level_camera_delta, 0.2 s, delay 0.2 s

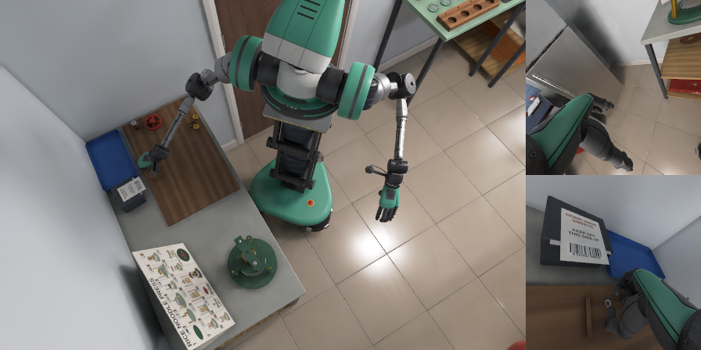R -631 1583 700, -1 100 0, -100 -1 9, 11, tips 17 29 107, 18 66 108, 6 44 74, -10 40 66, -22 39 60. L 418 1488 470, 0 100 2, 17 -1 98, 96, tips 15 12 123, 21 -101 126, 4 -106 126, -13 -107 122, -28 -104 102. Base. Camera 1609, -5 92 39, 100 5 0

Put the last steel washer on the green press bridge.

R499511503500500500499t500500500i500500500m500500500r500499500l500500500 Lt500500500i500496499m500500500l500500500 B500500500
